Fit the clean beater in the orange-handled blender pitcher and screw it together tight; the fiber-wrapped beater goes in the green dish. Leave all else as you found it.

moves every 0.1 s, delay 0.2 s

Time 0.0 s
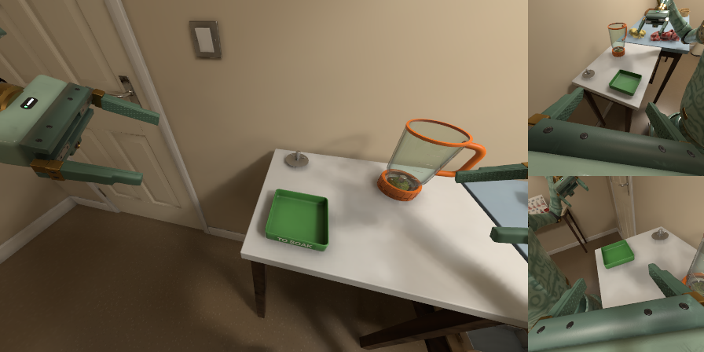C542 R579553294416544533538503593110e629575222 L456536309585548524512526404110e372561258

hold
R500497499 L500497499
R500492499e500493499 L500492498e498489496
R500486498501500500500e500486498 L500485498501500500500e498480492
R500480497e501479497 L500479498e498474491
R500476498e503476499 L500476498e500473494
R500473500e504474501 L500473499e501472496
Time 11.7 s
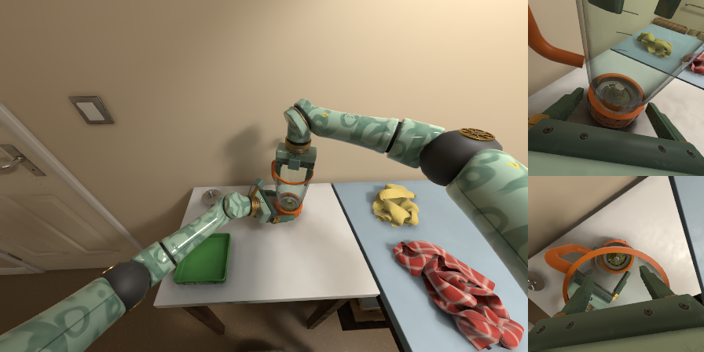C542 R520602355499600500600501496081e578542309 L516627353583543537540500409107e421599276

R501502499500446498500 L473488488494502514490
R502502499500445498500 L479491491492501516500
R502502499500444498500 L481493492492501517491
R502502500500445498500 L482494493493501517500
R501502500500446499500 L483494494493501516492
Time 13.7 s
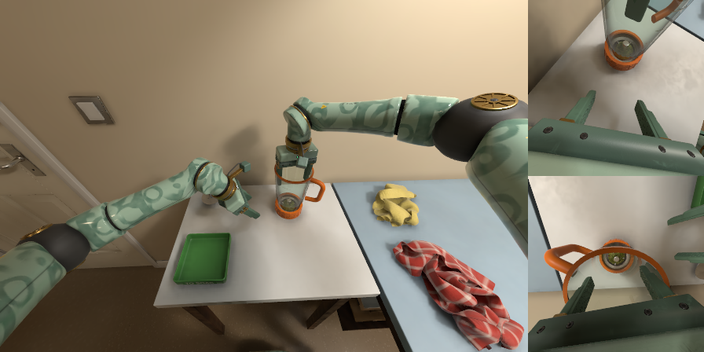C542 R520601354500600499402500478081e575530309 L491617343551584522539500408070e405578287

hold
L501500500
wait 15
R500501500501500500490
R500500500501502500490
R500499500501509500490
R500497500501519501491e503504500 L500500499500501500500
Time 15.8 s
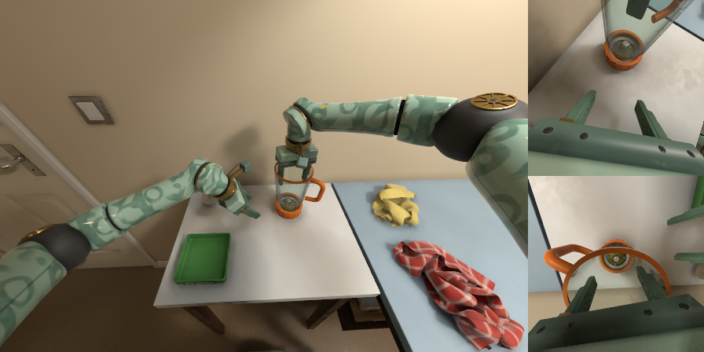C542 R520601354501600499402500478071e575530309 L491617343551584522539500408070e405578287

R500498500501533501500
R501500500500545500500
R500500499500551500500
R499499499500554501500
R500500499500554501500
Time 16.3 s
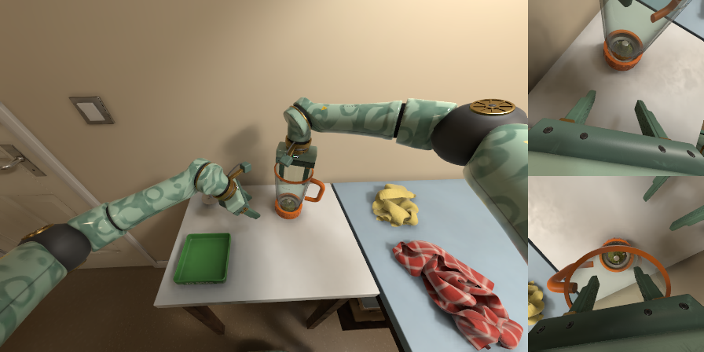C542 R520601355500600500406500534062e576532309 L491618343551584521538500407070e405578287

R501500500500555501500
R500500500501554500500
R500500499501553500500
R500499499501554501500
R500499500500554501500
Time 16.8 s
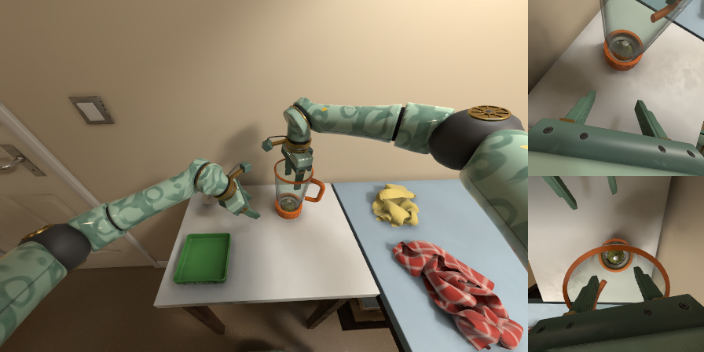C542 R520601355500600500479500598062e576534309 L491618343551584521538500407070e405578287

R500500499500553500500e501509500
R500500499500553500500
R500500499500553501500
R500499500501553501500
R500499500501554500500
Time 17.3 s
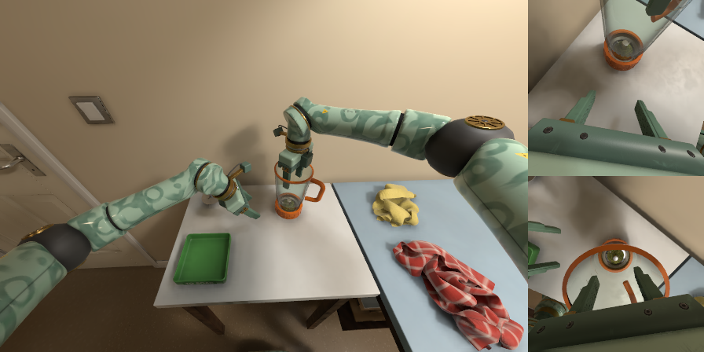C542 R521601354500600500572500569062e577538309 L491618343551584521538500407070e405578287

R500500499500554500500
R500500499500553500500
R500500500501553500500
R500500499501554501500
R499499499500554501500e499512500
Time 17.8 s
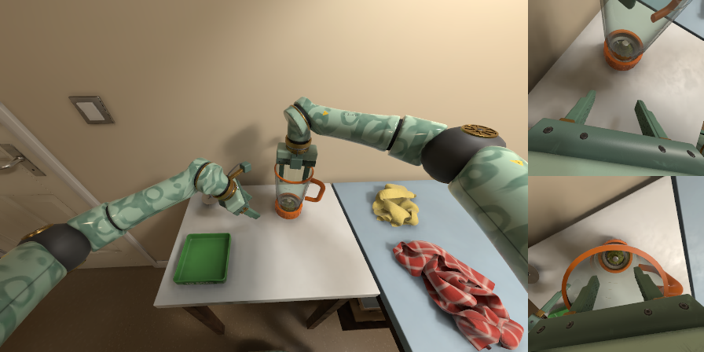C542 R521601355500600500597500476062e577541309 L491618343551584521538500407070e405578287

R500500499500553500500
R500500499501551500500
R500499500501542500500
R500499500500531501500
R499500499500516500500
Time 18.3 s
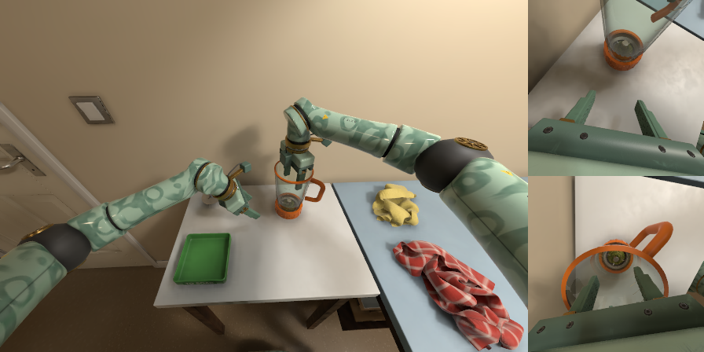C542 R520601355500600500535500406062e577547309 L491618343551584521538500407070e405578287

R500500499
R500499499500500500500
hold
hold
R500500500
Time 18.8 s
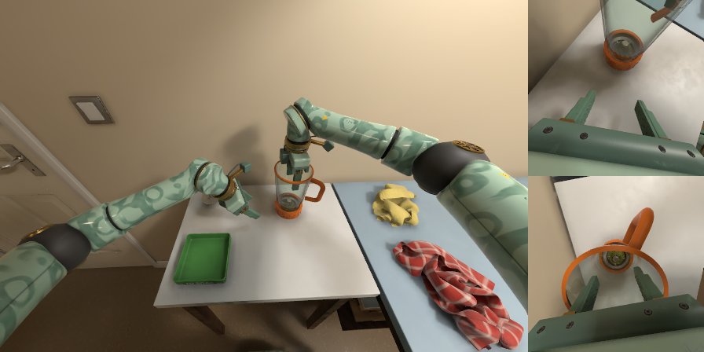C542 R520601355500600500514500401062e577548309 L491618343551584521538500407070e405578287

R500500500500497500540
R500500499500492500540
R500499499500485500540
R500500500500476500500
R501500500500467500500
R501501500500458499500
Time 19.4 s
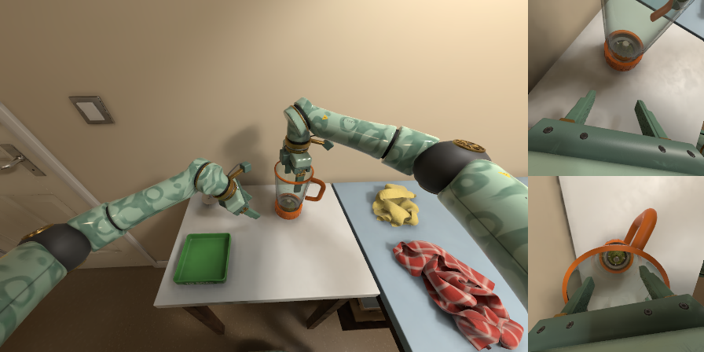C542 R520601354500600500531500405080e577547309 L491618343551584521538500407070e405578287

R500501500500452499500
R500502500500450499500
R500502500500449499500
R501502500500449499500
R501502500500449499500
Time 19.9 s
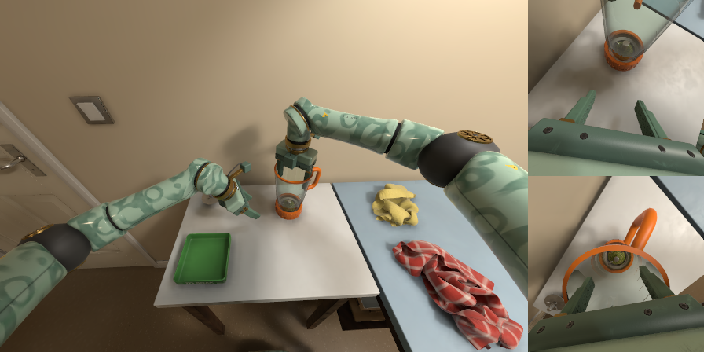C542 R520601355500600500587500451080e577543309 L491618343551584521538500407070e405578287

R501502500500449499500
R500502500500448498500 L500499500
R500502500500449498500
R501502500500449498500
R501502500500449498500
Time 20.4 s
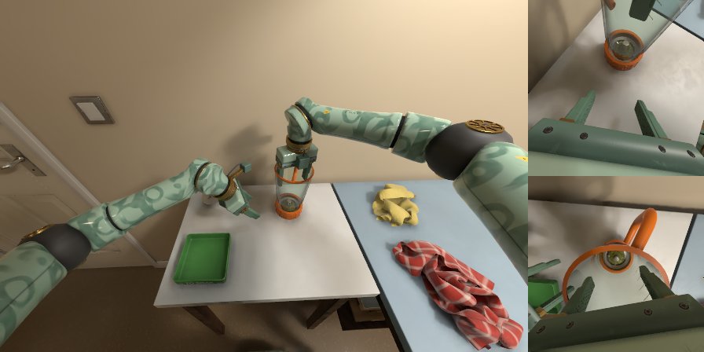C542 R520601355499600500590501544080e578539309 L491618343551584521538500407070e405578287

R501502500501448498500
R501502500501449498500
R501502500501449498500
R501502500501449498500e499499500
R501502500502448498500
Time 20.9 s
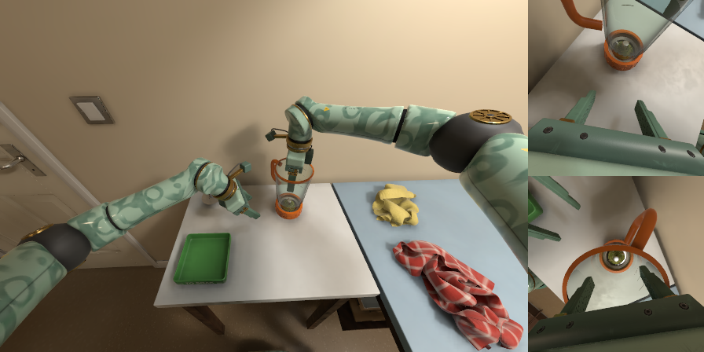C542 R520600355499600499515501599080e577535309 L491617343551584521538500407070e405578287

R501502501502449498500
R501502501502449498500
R501502501502449499500
R501502501501450499500
R501501501502452499500
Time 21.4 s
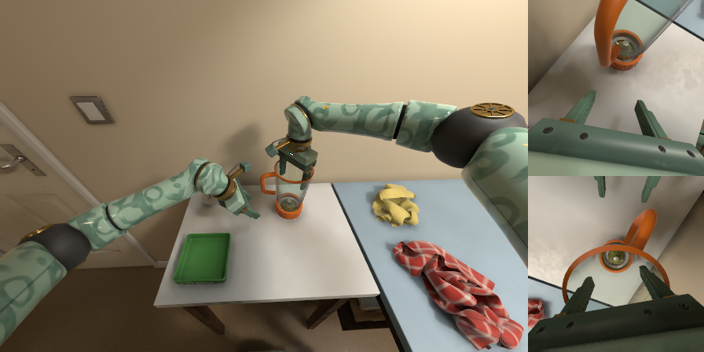C542 R520600354499600499421500561080e576532309 L491617343551584521538500407070e405578287

R500501501502459499500
R500501501502471499500
R500501501501483500500
R500501501501493500500
hold
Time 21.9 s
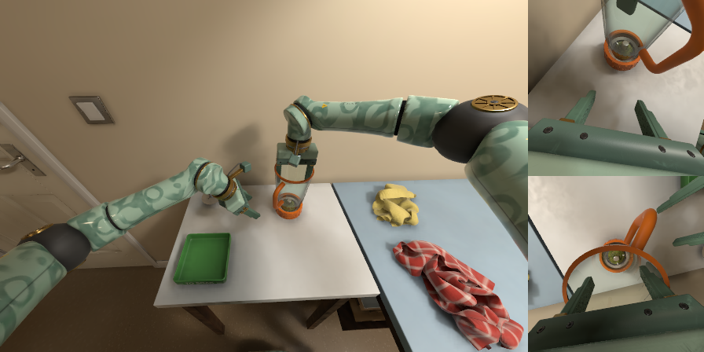C542 R520600354500600499400500496080e575531309 L491617343551584521538500407070e405578287

hold
hold
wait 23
R500488500
R502475500
R511470500501502500500
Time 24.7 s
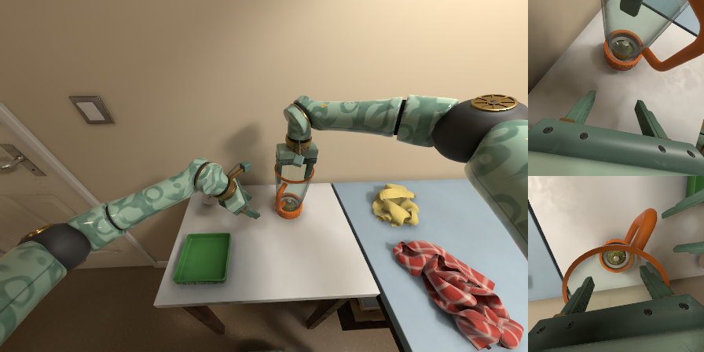C542 R520600354500600499401500490080e575530309 L491617343551584521538500407070e405578287

R522476500501504500500
R538486500500506500500
R551495501499508500500 L503500500
R556499500499509501500 L513498505
R555499500499508500500 L524495510500500500496
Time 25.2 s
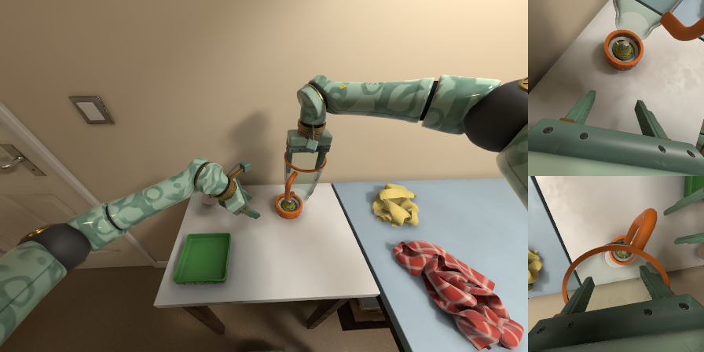C542 R530589355500600500400500495080e583524305 L491617343551584521538500407070e405578287

R547499500499507500500 L533494513
R535499500500506500500 L538494515500500500495
R519498500 L539492516
L538492515
L532494512
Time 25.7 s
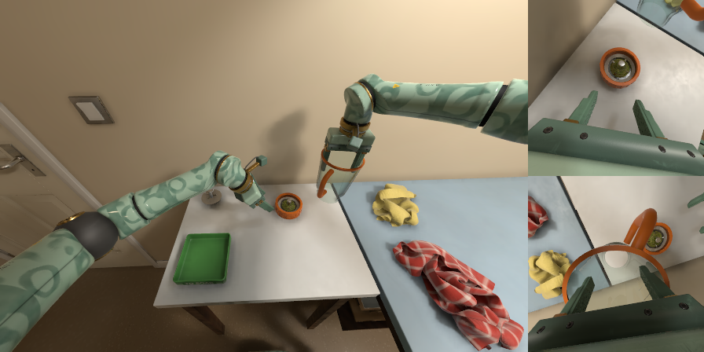C542 R556589356500600499400500509080e599524298 L504615349551584520538500407063e418576294

R499499499 L523496509
L512497504
hold
hold
L499500500
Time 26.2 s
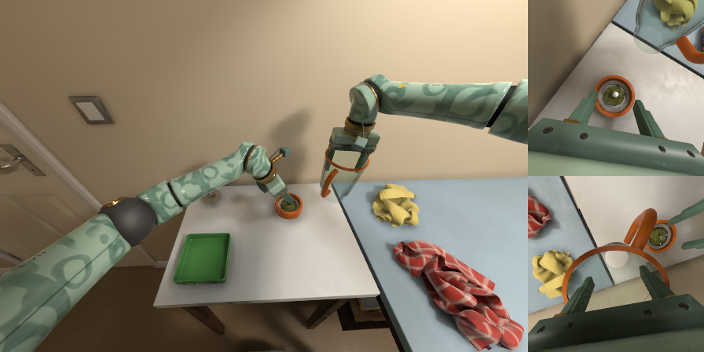C542 R558589356500600499400500510080e600524297 L519613354551584520538500407063e433572298

hold
hold
hold
hold
hold
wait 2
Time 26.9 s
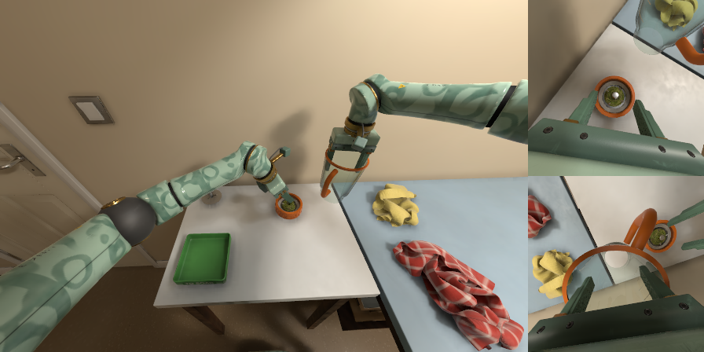C542 R558589356500600499400500510080e600524297 L519613355551584521538500407063e434572298

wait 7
L503510500500500500481
L507520500500500500473
L509523501
L508521501
L507517501
L505513501
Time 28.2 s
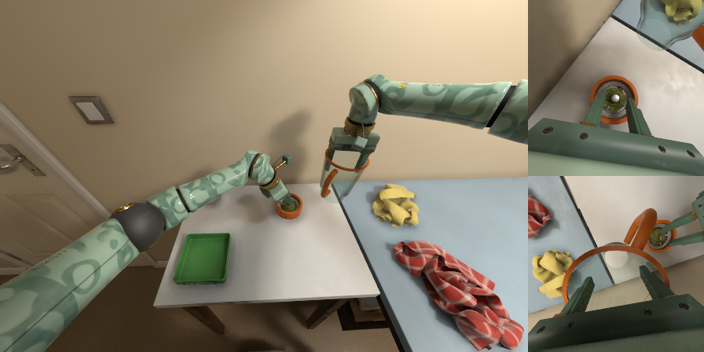C542 R558589356500600499400500510080e600524297 L522621355551584520538500407036e437575297

L503507500
hold
hold
L500499500500499500464
L500499500
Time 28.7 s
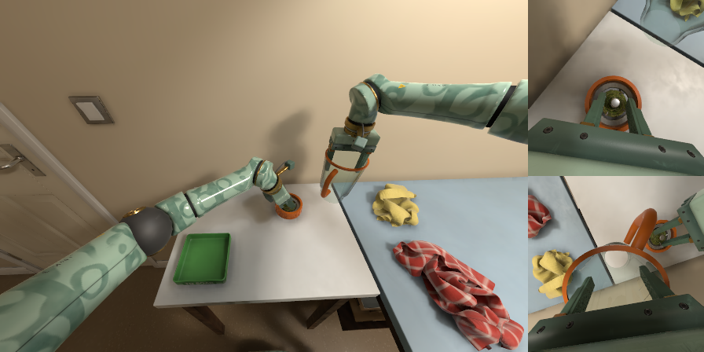C542 R558589356500600499400500510080e600524297 L524626356551584521538500407036e441577296

hold
hold
L500497499
L500487499
L499477500e496493503
L499472500
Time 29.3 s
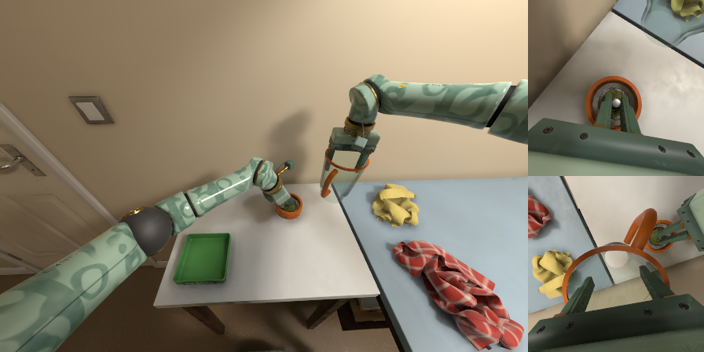C542 R558589356500600499400500510080e600524297 L524625356551584521539500408015e441577296

L497472497
L488476491500499500500
L478483485
L468490478500498500500
L461497472500496500500
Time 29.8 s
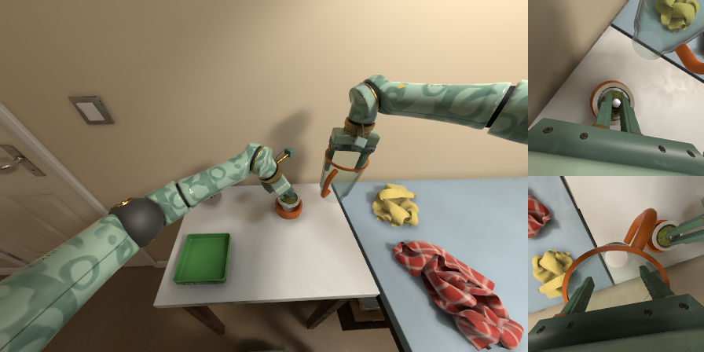C542 R558589356500600499400500510080e600524297 L520612354550584522540500408015e432573298

L457501469499496500500
L456501468499497500500
L456501468499496500500
L456501468500496500500e455507472
L456501469500496500500
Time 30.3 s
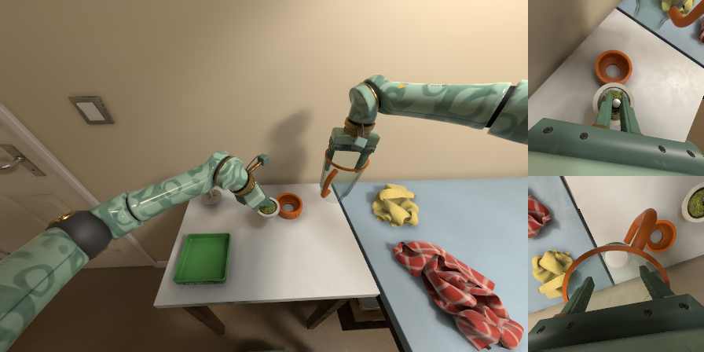C542 R558589356500600499400500510080e600524297 L501611341549584525545500411015e411575291

L456502469499496500500
L456501469499496500500
L456501468500497500500
L456502468500497500500
L457503469
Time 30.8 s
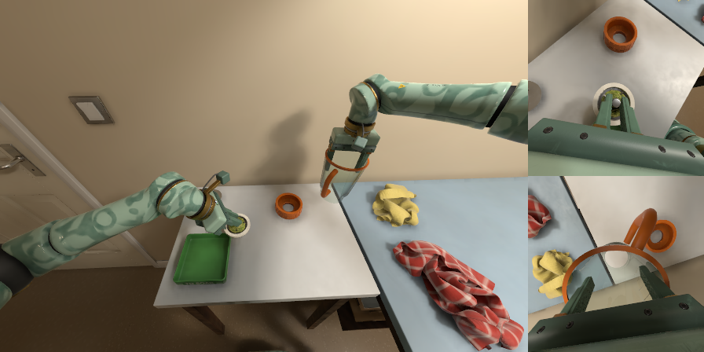C542 R558589356500600499400500510080e600524297 L477611324547583529552500415015e388576274

L464502474
L473502481
L485502489
hold
hold
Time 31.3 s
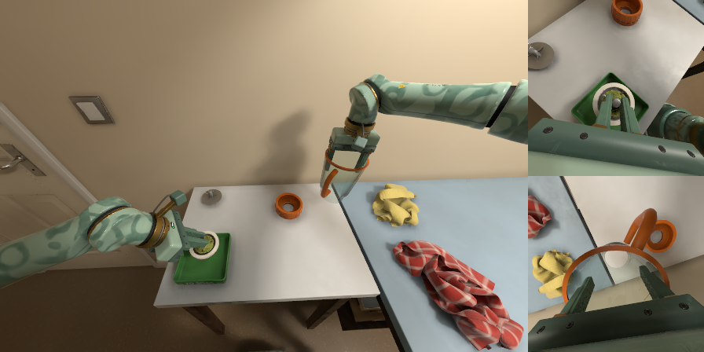C542 R558589356500600499400500510080e600524297 L457612310547583530554500416015e371569254

L500499500
hold
L500499499500499500500
hold
hold
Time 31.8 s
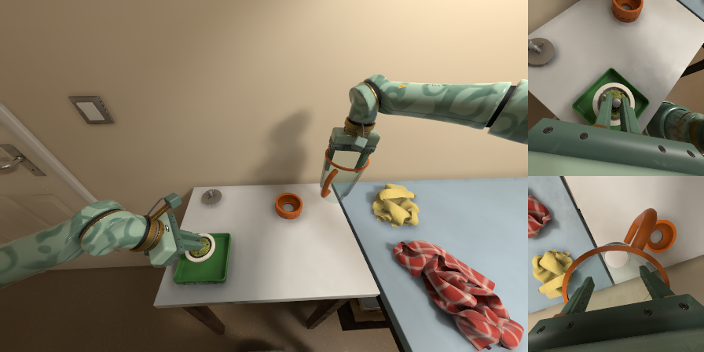C542 R558589356500600499400500510080e600524297 L456613309546583530554500416015e370568252

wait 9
L500515499
L500530498
L500531498
L500524498
L500514499
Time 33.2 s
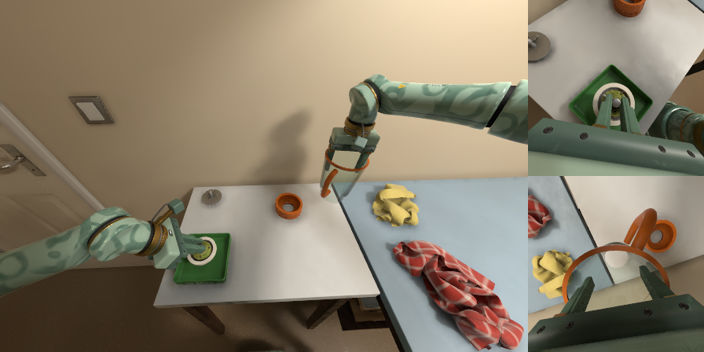C542 R558589356500600499400500510080e600524297 L456619309546583530555499416015e370570251

L500505500500500501540
L500499499500500501540
L500497499500500500540
L500498500500500500540
L500499500500500500533
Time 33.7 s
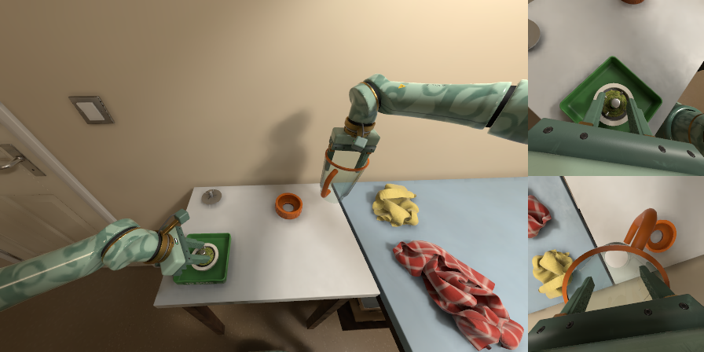C542 R558589356500600499400500510080e600524297 L456626309546584530555500416053e371573251

hold
hold
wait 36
L500505500
L501510500500500501500
L502512500
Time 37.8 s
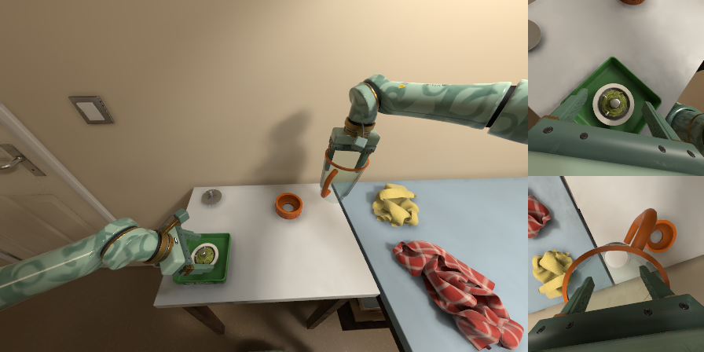C542 R558589356500600499400500510080e600524297 L456626309546584530555500416096e371573251

L501510501
L500506500
hold
hold
L500499500500500500460
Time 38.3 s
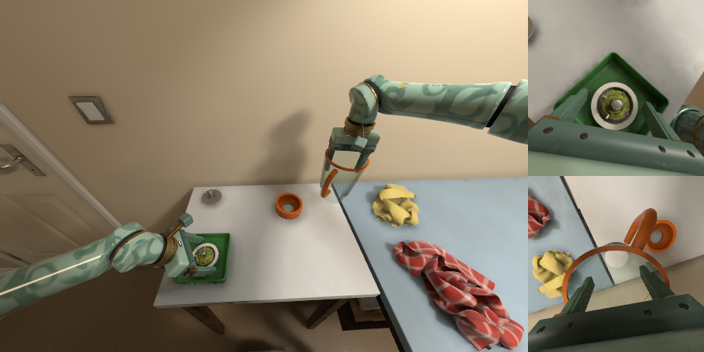C542 R558589356500600499400500510080e600524297 L457631310545584530555500416096e373576251

L500499500499500500460
L500499499500500500460
L500500499500500500490
L500498499500500500490
L500488500500500500490
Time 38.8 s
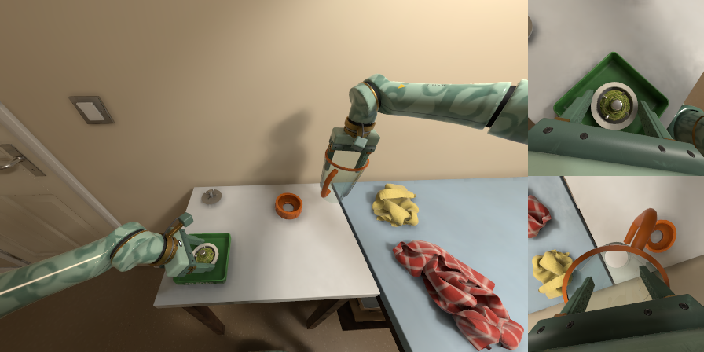C542 R558589356500600499400500510080e600524297 L457631310545584530555500416078e373576251

L500476500
L500470500
L500471503
L498475513500498500500
L496480525500495500500
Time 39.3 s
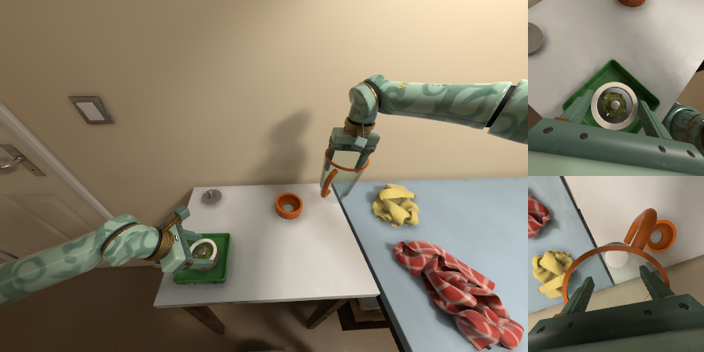C542 R558589356500600499400500510080e600524297 L457623310545584530555500417078e372572252

L494489538500492500500
L493495547500490500500
L492498551501490500500
L491499552501490501500
L491498552501489501500
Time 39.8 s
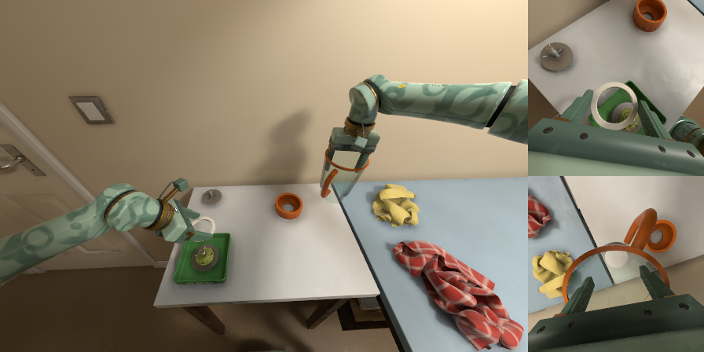C542 R558589356500600499400500510080e600524297 L454614325542584534564499423078e375572260

L491498553501489500500
L491499553501489500500
L491499549501490501500
L492499542501491501500
L494499532501493500500
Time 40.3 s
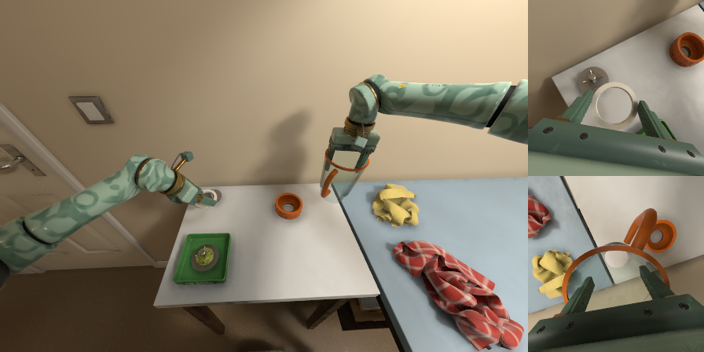C542 R558589356500600499400500510080e600524297 L450613354535584541577499436078e385573274

L497499517501496500500
hold
hold
hold
hold
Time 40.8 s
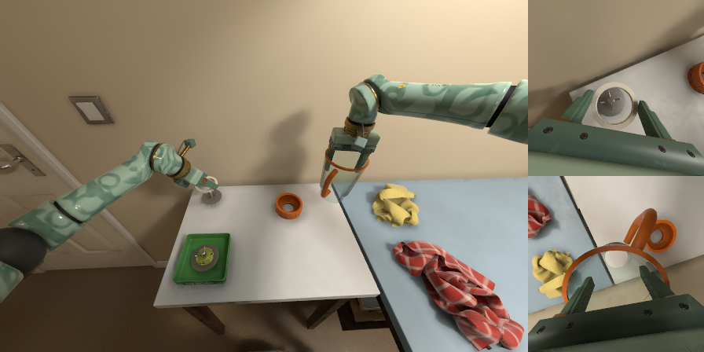C542 R558589356500600499400500510080e600524297 L448612368530584545583500444078e392572281

L500500500
hold
hold
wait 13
L500514504
L500529509
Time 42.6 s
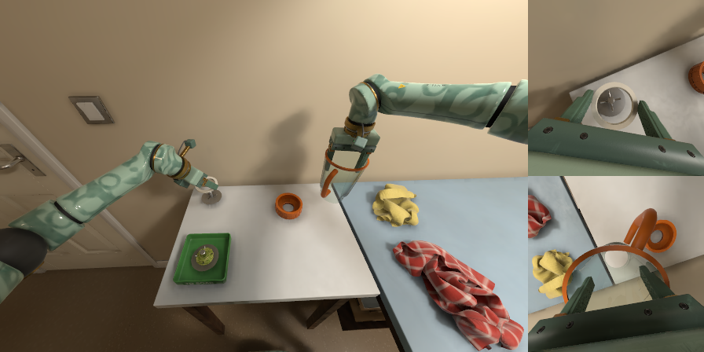C542 R558589356500600499400500510080e600524297 L448613368530584545583500444078e392572281

L500532507
L500529503
L500525500
L500521499
L500512500
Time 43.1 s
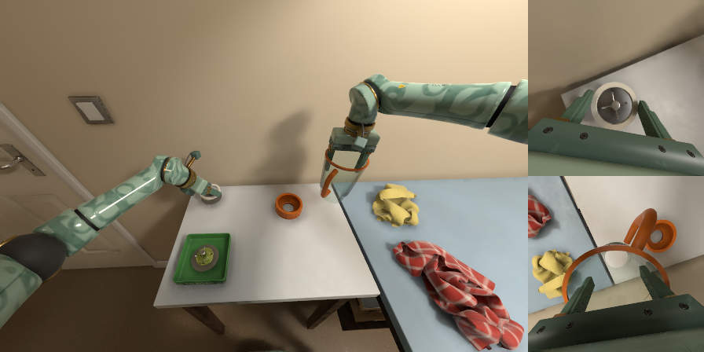C542 R558589356500600499400500510080e600524297 L448628371530584545583500444078e397579281

L499504499500500501514
hold
L500499500500500500500
hold
L500498499
